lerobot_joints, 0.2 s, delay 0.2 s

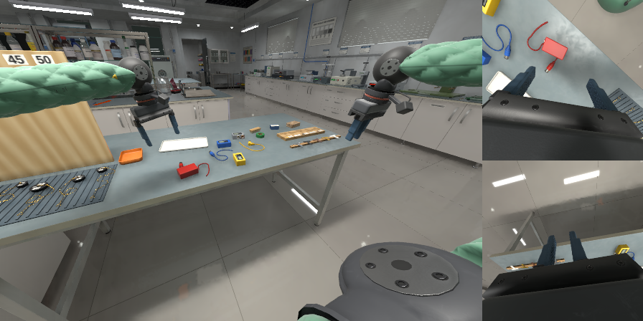R joints 52 132 -42 128 117 -78 13, 360 -655 210, 17 -3 -99, 12 99 -1, 27. L joints 107 19 -89 89 -69 89 -92, 760 -112 190, -5 -14 -99, -28 95 -12, 100. Torso joints 457. Camera 133 -53 420, 72 -46 -51, -54 -84 0
{"right_j1.pos": 51.5, "right_j2.pos": 132.2, "right_j3.pos": -42.3, "right_j4.pos": 127.6, "right_j5.pos": 116.9, "right_j6.pos": -77.8, "right_j7.pos": 12.6, "right_grip.pos": 25, "left_j1.pos": 106.7, "left_j2.pos": 18.6, "left_j3.pos": -89.4, "left_j4.pos": 89.2, "left_j5.pos": -69.3, "left_j6.pos": 88.9, "left_j7.pos": -92.5, "left_grip.pos": 91, "t1.pos": 456.6}

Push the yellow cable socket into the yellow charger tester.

{"right_j1.pos": 64.9, "right_j2.pos": 143.9, "right_j3.pos": -55.0, "right_j4.pos": 133.5, "right_j5.pos": 115.1, "right_j6.pos": -68.5, "right_j7.pos": 13.2, "right_grip.pos": 25, "left_j1.pos": 101.8, "left_j2.pos": 12.1, "left_j3.pos": -89.1, "left_j4.pos": 86.4, "left_j5.pos": -67.7, "left_j6.pos": 75.8, "left_j7.pos": -68.2, "left_grip.pos": 91, "t1.pos": 456.5}
